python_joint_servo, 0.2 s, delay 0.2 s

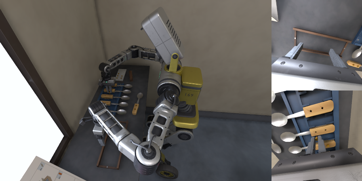R joints 91 12 -92 77 -89 89 -32, 485 -14 79, 0 0 -100, 99 13 0, 10. L joints 120 84 -114 119 -84 94 41, 344 370 122, 0 0 -100, 11 -99 0, 90. Torso joints 318. Base. Camera 68 722 792, 20 -72 -66, -97 -24 -3
right.servo_j([1.587, 0.213, -1.608, 1.347, -1.547, 1.545, -0.565])
right.gripper.move(0.010)
left.servo_j([2.099, 1.466, -1.989, 2.078, -1.473, 1.644, 0.717])
left.gripper.move(0.090)
torso.move(0.318)
base.move(0.000, 0.000, 0.000)

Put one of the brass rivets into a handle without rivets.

right.servo_j([1.579, 0.187, -1.612, 1.331, -1.552, 1.538, -0.554])
right.gripper.move(0.000)
left.servo_j([2.098, 1.465, -1.989, 2.078, -1.473, 1.643, 0.718])
